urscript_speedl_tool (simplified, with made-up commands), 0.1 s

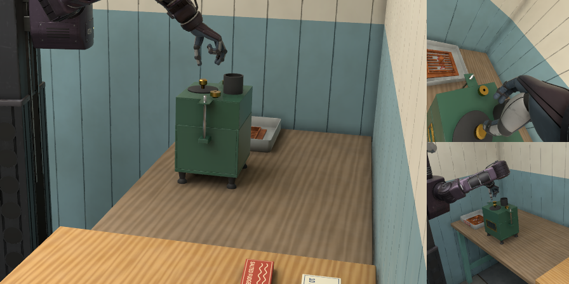R -4 349 1869, 3 100 0, 94 -3 33, 40, tips 13 13 105, 20 65 105, 5 66 105, -9 34 55, -18 33 50. Base. Camera 683, 1 30 95, 100 -3 0

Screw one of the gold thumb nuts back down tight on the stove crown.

speedl(in_tool([0.025, 0.052, -0.019, 0.06, 0.09, -0.70]), a=5)
rq_move(127)
set_thumb([0.000, 0.000, 0.000])
set_index([0.000, 0.000, 0.000])
set_middle([0.000, 0.000, 0.000])
set_ring([0.000, 0.000, 0.000])
set_little([0.000, 0.000, 0.000])
set_base([0.000, 0.000, 0.00])
